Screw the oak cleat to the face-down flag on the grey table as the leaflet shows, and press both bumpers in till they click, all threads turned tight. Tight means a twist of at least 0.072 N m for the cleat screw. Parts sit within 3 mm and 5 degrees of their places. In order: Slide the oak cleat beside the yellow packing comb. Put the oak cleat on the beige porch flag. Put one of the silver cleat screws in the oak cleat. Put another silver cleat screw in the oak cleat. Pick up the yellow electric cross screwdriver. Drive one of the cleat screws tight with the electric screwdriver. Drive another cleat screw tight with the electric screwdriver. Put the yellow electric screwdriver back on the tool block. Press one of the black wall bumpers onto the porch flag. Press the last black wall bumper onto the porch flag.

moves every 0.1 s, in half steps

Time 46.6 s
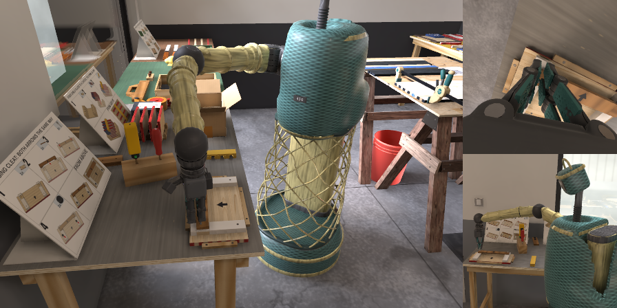C530 R474655426500600500475500597008e462576544

R502510499
R502510499
R502512499
R500510500
R500510500
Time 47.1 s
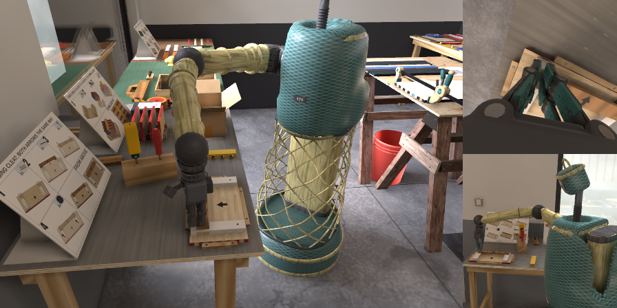C530 R474658426500600500475500597008e462578543

R500510500
R500508500
R500500500
hold
hold
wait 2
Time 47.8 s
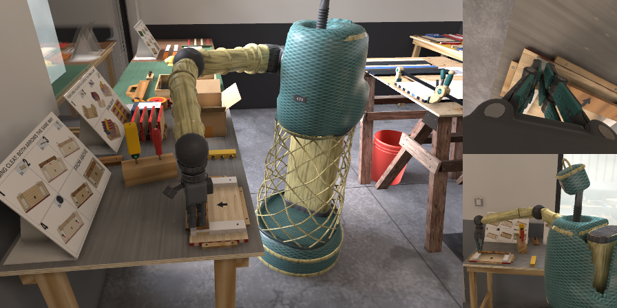C530 R474659426500600500475500597008e462578543

hold
R500500500500500500512
hold
hold
hold
